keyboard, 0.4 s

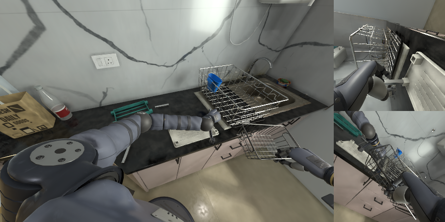R 471 484 178, 0 96 29, -25 -28 93, 0, tips 13 51 122, 21 47 124, 4 53 126, -12 46 120, -27 49 109. L 285 569 491, -5 70 71, -96 17 -24, 13, tips 15 -28 124, 15 -67 125, 7 -44 66, -10 -42 59, -22 -41 53. Base. Head 30 46. Camera 845, 0 72 70, 100 0 0

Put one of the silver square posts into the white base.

L> a61 s15 k16 e9 l22 middle 0 -1 5 ring 0 0 5 little 1 2 3
